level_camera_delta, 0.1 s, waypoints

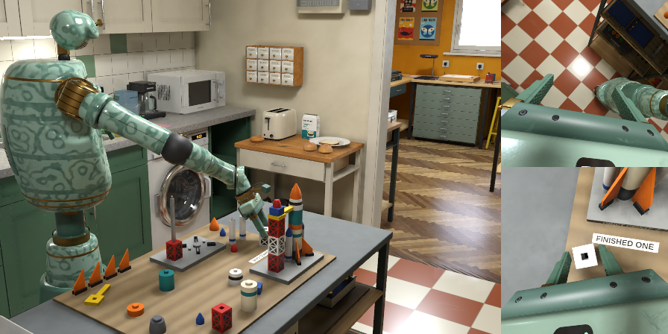R 52 700 1685, 49 86 -13, -24 0 -97, 52. L -580 489 2262, 50 87 -4, -9 0 -100, 110. Base. Camera 759, 0 27 96, 100 0 0

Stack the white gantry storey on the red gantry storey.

R500507500500500499500 L500500500500500501500 B500500500
